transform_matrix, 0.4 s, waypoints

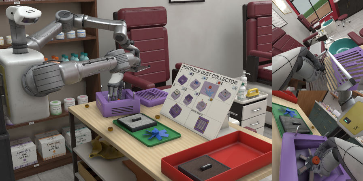R 573 78 64, 1 0 -100, -86 -50 -1, 31, tips 15 27 134, 26 74 135, 6 74 135, -11 45 69. L 780 220 204, 0 0 -100, -94 -34 0, 7, tips 16 -37 134, 25 -60 135, 7 -60 135, -11 -47 60. Base. Camera -277 -1427 669, 52 80 -31, 84 -55 -1
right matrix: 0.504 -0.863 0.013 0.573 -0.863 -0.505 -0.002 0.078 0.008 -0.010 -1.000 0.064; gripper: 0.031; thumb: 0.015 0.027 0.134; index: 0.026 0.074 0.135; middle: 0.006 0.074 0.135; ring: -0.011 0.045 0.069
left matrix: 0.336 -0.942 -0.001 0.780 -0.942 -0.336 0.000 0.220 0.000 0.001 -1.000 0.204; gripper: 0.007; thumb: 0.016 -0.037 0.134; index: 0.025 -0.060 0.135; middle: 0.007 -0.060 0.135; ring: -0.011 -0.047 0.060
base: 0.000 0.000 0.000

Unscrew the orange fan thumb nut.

right matrix: -0.381 -0.924 0.002 0.573 -0.924 0.381 0.002 0.078 -0.002 -0.001 -1.000 0.064; gripper: 0.025; thumb: 0.016 0.031 0.134; index: 0.026 0.070 0.135; middle: 0.007 0.070 0.135; ring: -0.011 0.043 0.071
left matrix: 0.327 -0.945 -0.001 0.780 -0.945 -0.327 -0.005 0.220 0.005 0.002 -1.000 0.204; gripper: 0.000; thumb: 0.016 -0.058 0.126; index: 0.024 -0.051 0.131; middle: 0.006 -0.050 0.129; ring: -0.011 -0.046 0.060
base: 0.000 0.000 0.001
